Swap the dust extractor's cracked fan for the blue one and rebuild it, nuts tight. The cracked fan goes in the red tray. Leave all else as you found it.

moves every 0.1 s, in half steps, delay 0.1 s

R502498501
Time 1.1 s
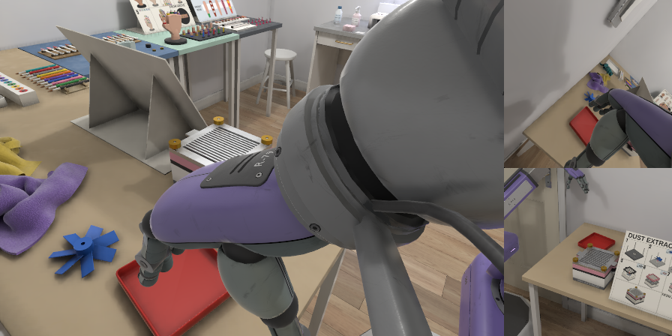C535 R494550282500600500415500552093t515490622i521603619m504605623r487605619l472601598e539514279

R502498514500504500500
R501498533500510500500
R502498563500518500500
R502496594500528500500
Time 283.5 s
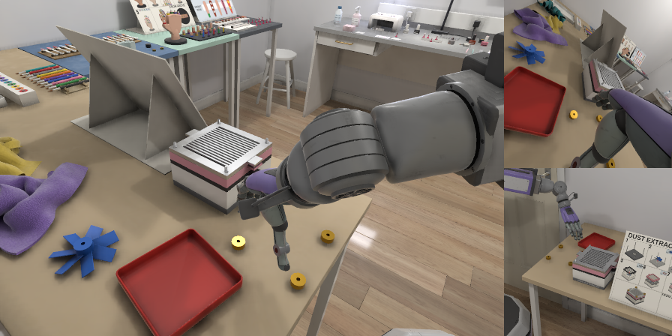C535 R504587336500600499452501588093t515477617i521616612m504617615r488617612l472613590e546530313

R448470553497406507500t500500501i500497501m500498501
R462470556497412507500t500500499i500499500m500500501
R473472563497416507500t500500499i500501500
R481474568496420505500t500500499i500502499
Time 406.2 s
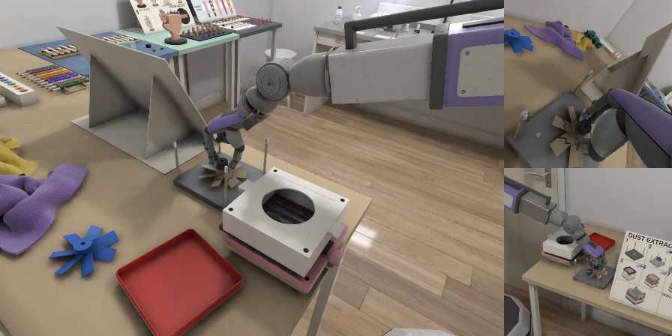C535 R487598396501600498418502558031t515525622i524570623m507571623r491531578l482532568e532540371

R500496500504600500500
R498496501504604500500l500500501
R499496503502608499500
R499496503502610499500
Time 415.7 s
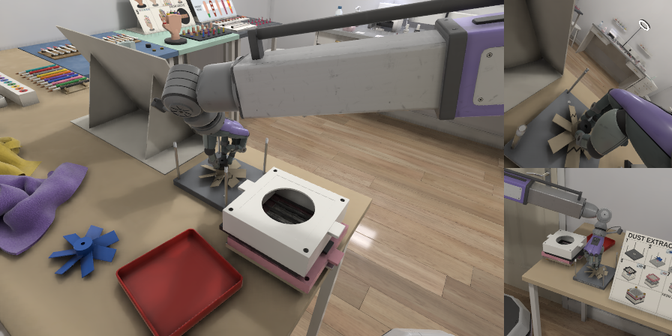C535 R487598396500600499546501589016t520531621i524564623m505560622r492529570l483530561e498541364

R499496503501388502500t494518493m501494497r500499496l501500498
R498498501501388502500t491518493r500500496l500501498
R502498499499390503500t489517493i499488497
R506498499498396501500t486516493i499491497m501492496r500500497
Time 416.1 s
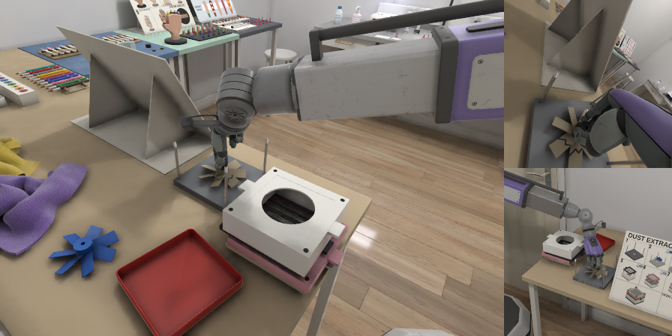C535 R486598396501600500466500594012t524534621i523560622m505562622r492528566l483531557e519541362

R509498499498402501500t493515494r500500497
R511496503498406501500
R510496505497410502500
R510496505497410502500
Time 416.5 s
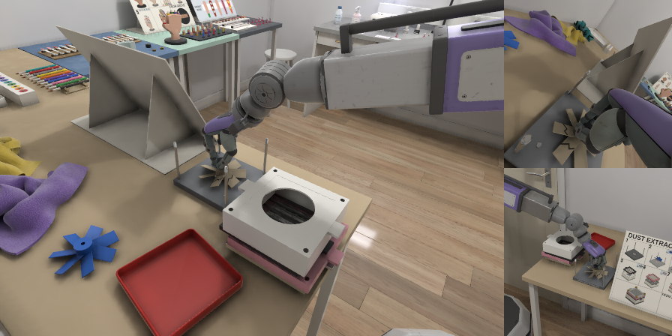C535 R486598396501600501413501549005t527540619i523558622m506563622r492528564l483531556e532540372

R508496505497402502500
R506496506497398502500
R505496509497394502500
R504496510496392500500
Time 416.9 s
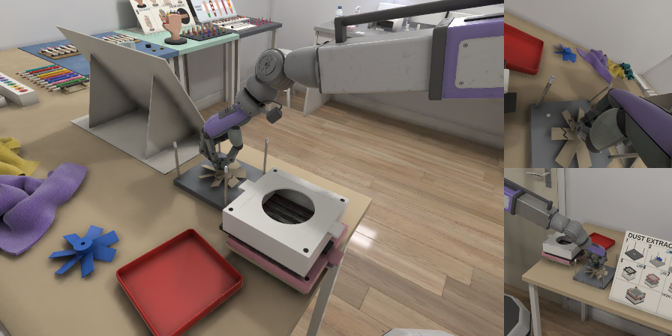C535 R487598395500600501402501480003t527543618i523558622m507563622r492528564l483531556e534540388

R501496509497388499500
R501496509497386499500
R499498510496388498500
R496498509496390498500
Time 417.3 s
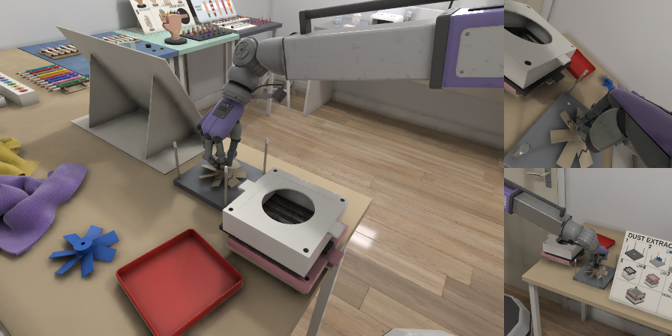C535 R488598395499600502448501415003t527543618i523558622m507563622r492528564l483531556e521541404

R495496508496390498500
R494494506498406497500
R493490504499448498500
R492484502
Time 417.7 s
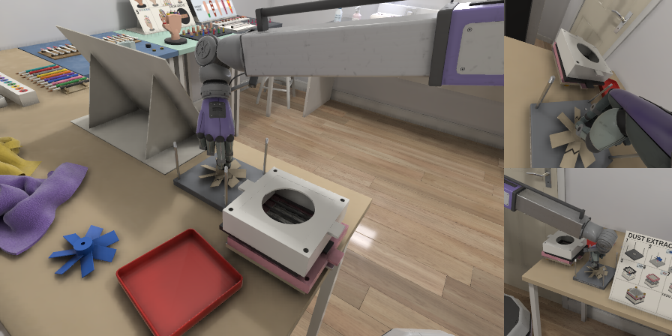C535 R488597396500600501516501401003t527543618i523558622m507563622r492528564l483531556e502542409

R494478501499498498500
R497480502t493508497i499492497m499486496
R500480500m499493499
R502482499t498507498
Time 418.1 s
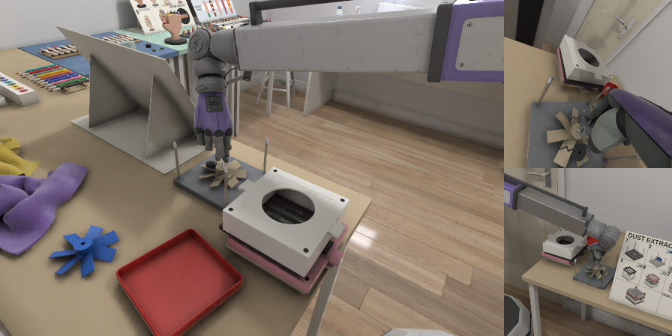C535 R487594397500600500519500402000t519546617i522555621m506551618r492528564l483531556e499539409

Rt496491505i501503501m501508504r499503514l499501515
Rt496494505i501504501m501505504
Rt497496505i501503501m501502504
R503498501t499501502i500499500
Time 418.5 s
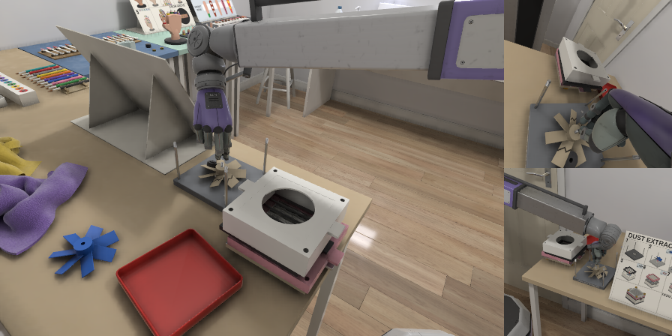C535 R487592396500600500519500402002t516540621i523559622m506555622r491531577l482531569e499537409

Rt500494500i500502500m500506500
Rt500490500i500505501m500510500
Rt500487500i500509501m500513500
Rt500488500i500511501m500512500
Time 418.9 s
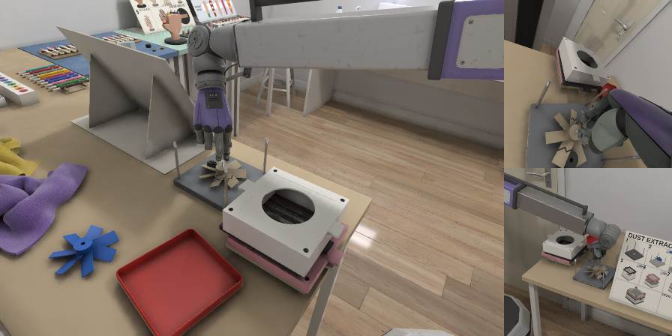C535 R487592396500600500519500402012t515534622i524562623m506561623r491531578l482532571e499537409

Rt500489500i500510500m500511500
Rm500507500
hold
hold
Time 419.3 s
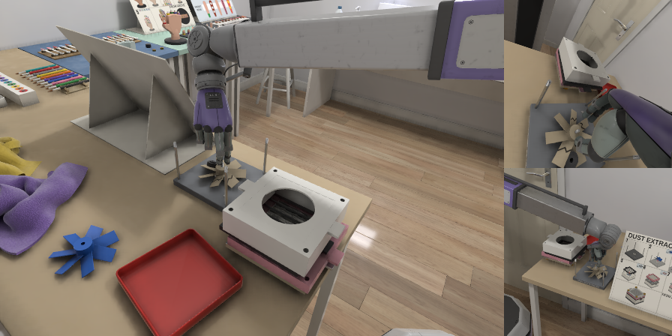C535 R487592396500600500519500402037t515522622i524573623m507574623r491531578l482532571e499537409

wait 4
R502504499
R502512499
R503518501
R503518501
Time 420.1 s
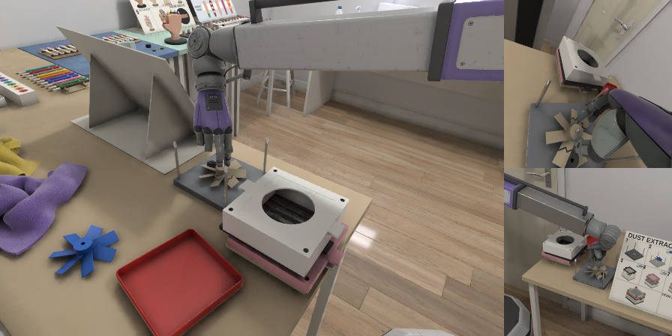C535 R487594396500600500519500402037t515522622i524573623m507574623r491531578l482532571e499539409

R503514501
R502508499
hold
hold
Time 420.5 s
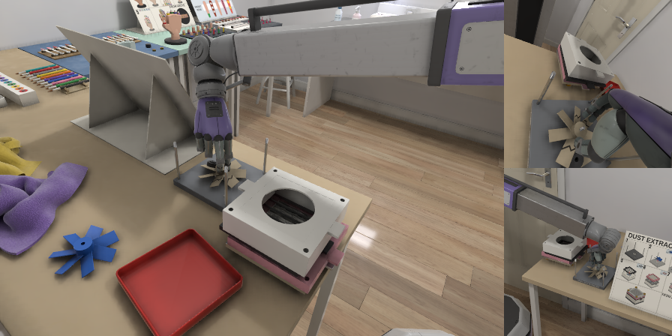C535 R487597396500600500519500402037t515522622i524573623m507574623r491531578l482532571e499542409

hold
R503496501500504500500t500503500m500499500
R503494501500514500500t500508498i500497500m500496499r500500498l501500499
R503496501500550500500t500503500i500499500m500498500r500500499l501501500
R502498499501590502500t500505499i500498500m500497499
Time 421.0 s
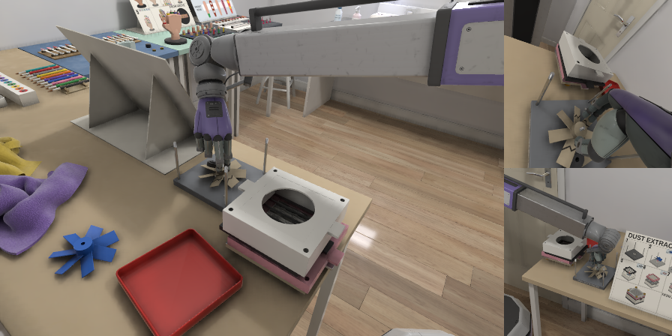C535 R487597396501600500515500401033t515524622i524573623m507573623r491531578l482532570e500542410

R504498500501610502500t500498501m500499500
R504496500499612503500l500500501
R503496501499612503500
R503496501501614502500
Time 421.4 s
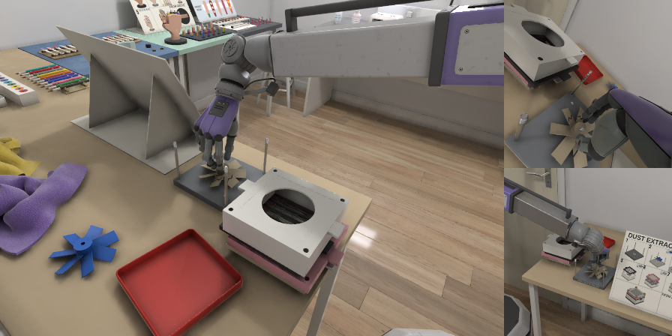C535 R487597396501600500446501416030t515526622i524571623m507570623r491532578l482532570e518541407

R502498499501614502500
R502498499501610502500
R503496501502606503500
R502496499504602502500
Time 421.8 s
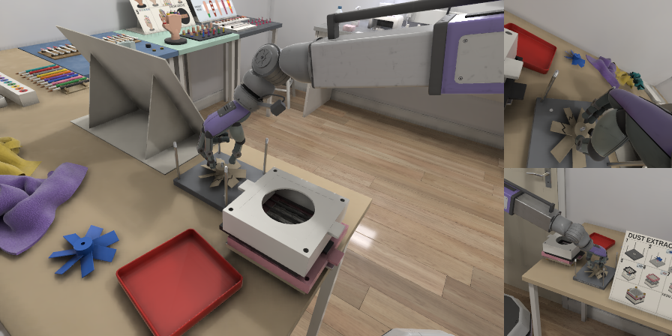C535 R487597396502600499402501483030t515525622i524571623m507570623r491532578l482532570e533540392

R502498499503596501500
R502498499503592501500
R502496499503590501500
R500496500503596501500
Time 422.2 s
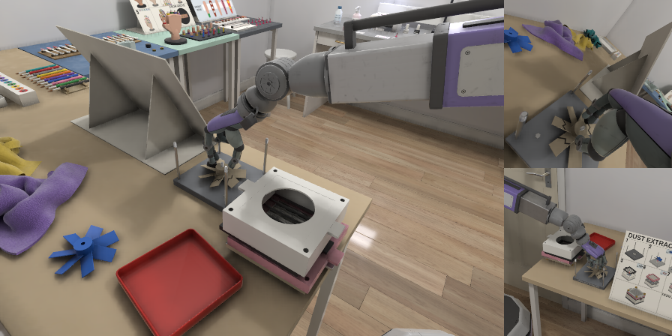C535 R487597396501600498414501552030t515525622i524571623m507570623r491532578l482532570e534540375

R498496501504602500500
R498498501503606498500
R501498502503612498500
R501496502503612498500
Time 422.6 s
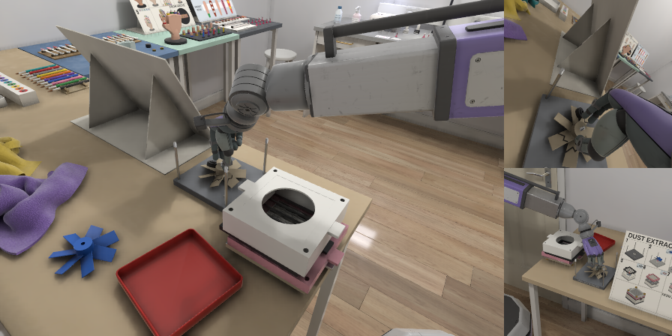C535 R487597396500600498470501596030t515525622i524571623m507570623r491532578l482532570e522540363

R500496500503614498500
R500498500501614497500
R501500502499614498500
R501500502499614498500
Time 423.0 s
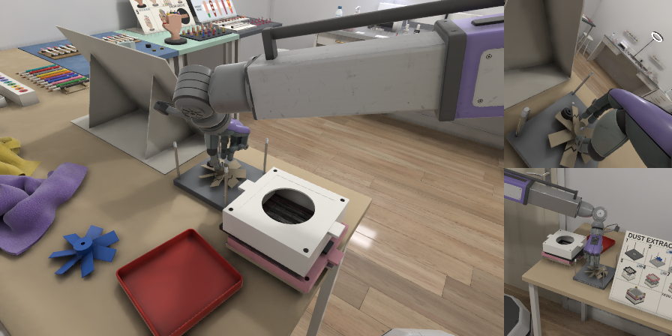C535 R487597396499600500550501587030t515525622i524571623m507570623r491532578l482532570e500541363

R501498502500604496500
R501496502500568496500
hold
hold
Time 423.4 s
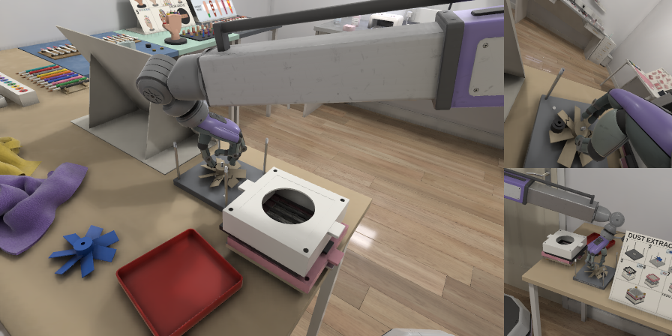C535 R487597396500600501594500535030t515525622i524571623m507570623r491532578l482532570e485542374

hold
Rt500502500i500498500m500499500
Rt500506500i500495500m500496500
Ri500495500m500496500
R502498499t500505500i500495500m500495500
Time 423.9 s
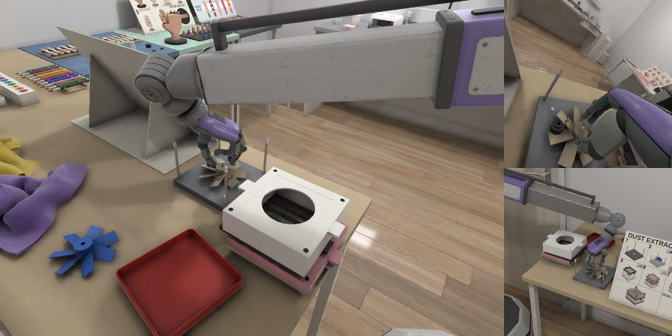C535 R487597396501600500594499533027t515527622i524569623m507569623r491532578l482532570e485542375

Rt500505500i500495500m500495500
Rt500505499i500495499m500495500
Rt500505500i500495499m500495500
Rt500504500m500495500
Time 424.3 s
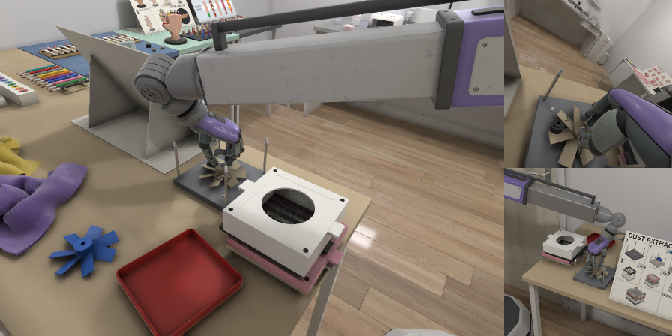C535 R487597396501600500594499533014t515534622i524562623m507563623r491532578l482532570e485542375

Ri500499500m500495500
Rt499504500m500495500
Rt499505500m500495500
Ri500499500m500495500
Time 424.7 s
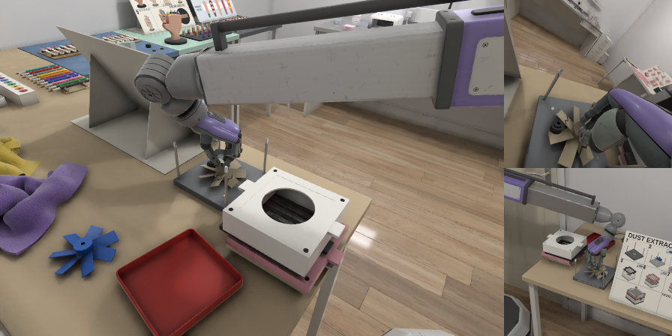C535 R487597396501600500594499533006t515538622i524560622m507557623r491532578l482532570e485542375

Rt500500499i500498499m500496500
Rt500499499i500497499
Ri500499500
Ri500502501
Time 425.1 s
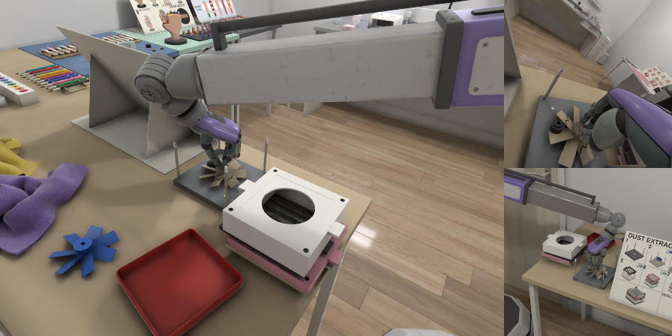C535 R487597396501600500594499533001t515538622i524557621m507552623r491532578l482532570e485542375

hold
Ri500499500
Ri500496499
hold
Ri500496499
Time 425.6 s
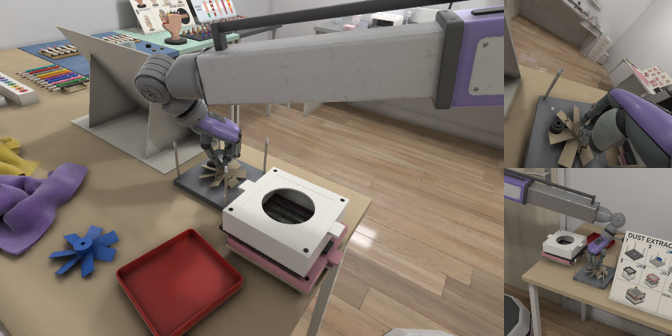C535 R487597396501600500594499533001t515538622i524557622m507552623r491532578l482532570e485542375

Ri500497499
Ri500497499
Rt501506498i499499500m499497499r500499499l501500499
Rt501510497i499498500m499495498r500499496l502499496
Rm499495498
R503498501498494501500m500496498r500499496l502499496
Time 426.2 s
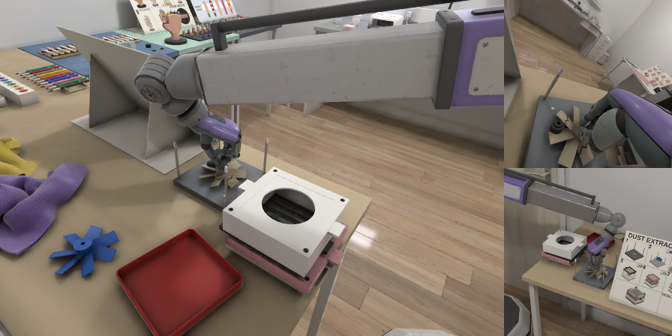C535 R487597396501600500594499533000t515540621i523553621m506549622r491531577l482532569e485542375

R504498502498458501500t501510496i500497499m500497498r500499496l502499496
R505498501500418500500t501511495i499497499m500496498r500499496l501499496
R507498500501396502500t502513494i499496499m500496498r500499496l501499496
R505498501501392502500t502515493i499497499r500499496l501500497
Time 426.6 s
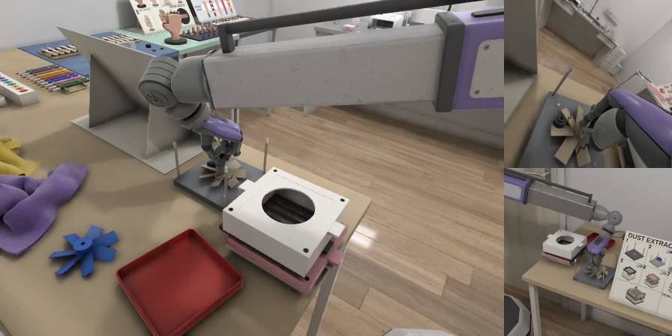C535 R486598396500600499581500559000t515542621i523550620m506546620r492530573l484530563e490541369

R505496501501392502500t502516492i499496498m499495497r500499496l501500497
R504496502501392502500t501517491r500499496
R505498504501392502500t501516493m499495498r500499496
R505498504501390502500t500510496i500497499m500498500r500500496l500501499
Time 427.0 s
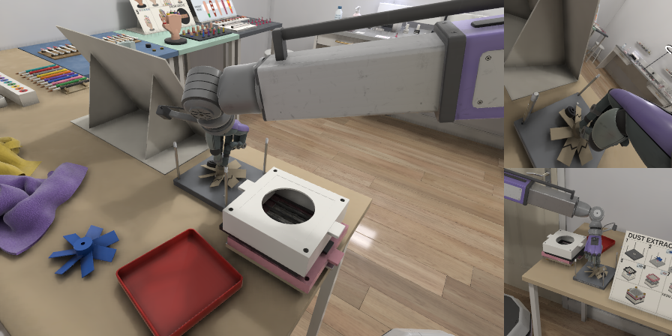C535 R487597396501600499506501600000t517543620i523551620m505544620r492529568l484530559e514540361

R505498501501392502500t499505498i501500500m501502501r500501498l500501501
R504498502501394502500i500499500r500501500l500501504
R504498502499400503500t499505498m500501500r500501502l500501505
R502498503500406504500r500501502l500501505
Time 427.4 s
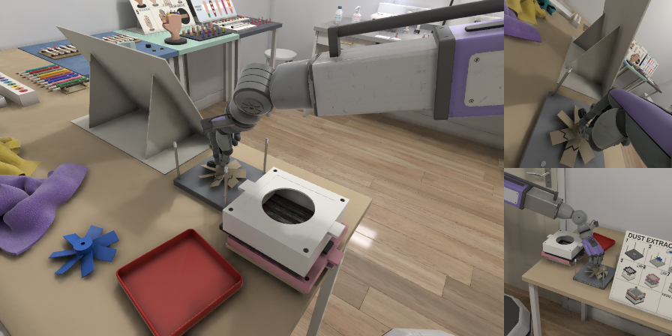C535 R487597396502600499441502581000t517543621i524553620m506545620r492529567l483531559e528540366

R502500503500408504500r499500502
R503500505499408503500l500500503
R503498505498406501500
R500498504498400501500
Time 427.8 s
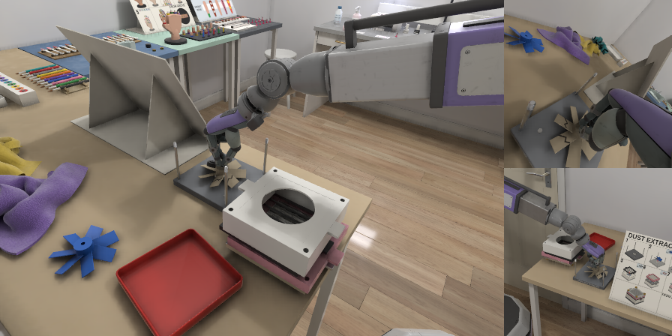C535 R487597396501600500403501526000t517543621i523553621m506545620r492530571l483531563e535540380

R499498503498394501500
R499498503497392502500
R499498503497392502500
R499500503498394501500
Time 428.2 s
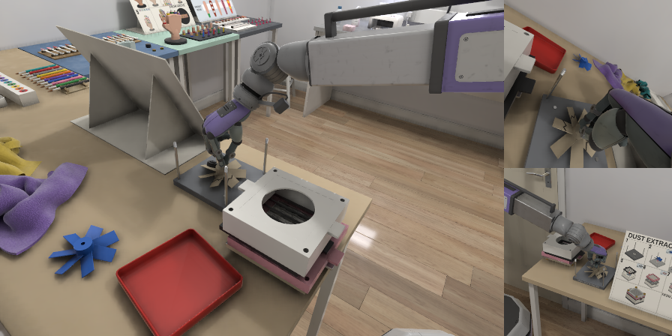C535 R487597396501600501412501453000t517543621i523553621m506545621r491530572l482531564e529540398

R498500501497392499500
R498500501497392499500
R498500501497392499500
R498498501499392498500
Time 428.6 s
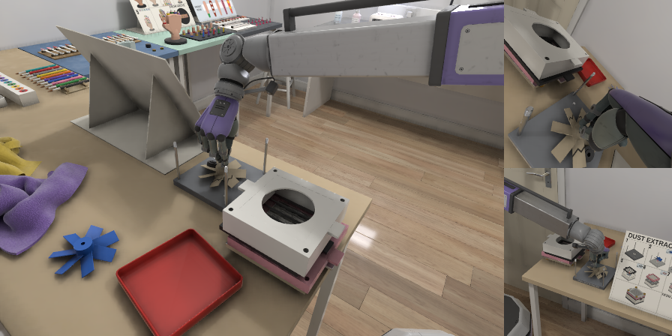C535 R487597396500600501470500405000t517543621i523553621m506545620r491530572l482531564e512541409

R497496499499408498500
R499492498499448498500
R501488497
R502482499
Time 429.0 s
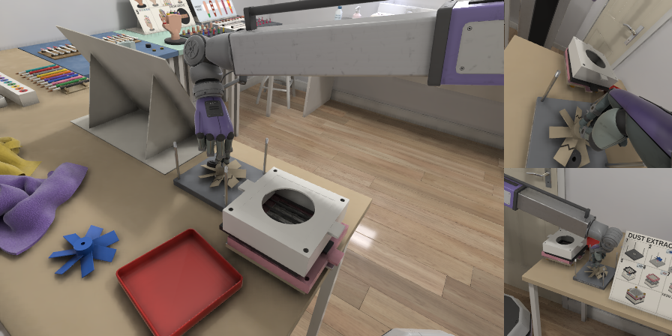C535 R487597397500600500530500405000t517543621i523553621m506546621r491530572l482531564e496541409

R500478500t499505498m500501500r500500499
R503480501t499507498i499497499r500500498
R503484501t500508497i499496499m500500499l501500500
Rt499501500i500499500m500502501r500499496l501500497
